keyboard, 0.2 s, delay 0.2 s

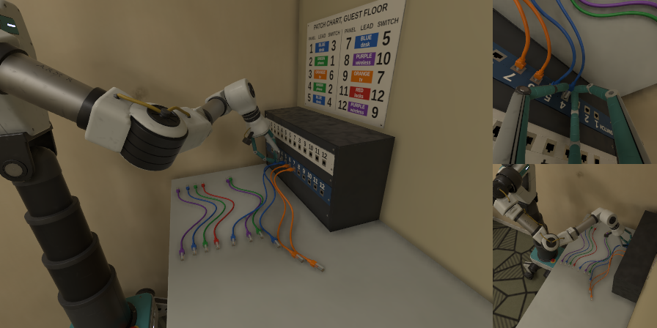R 86 345 823, 37 88 29, -49 -8 87, 6, tips 0 -20 198, 5 2 200, -3 1 199. Base. Camera 1262, -3 40 92, 100 6 0

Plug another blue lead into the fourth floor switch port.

> d2 r1 w2 k1 e2 z9
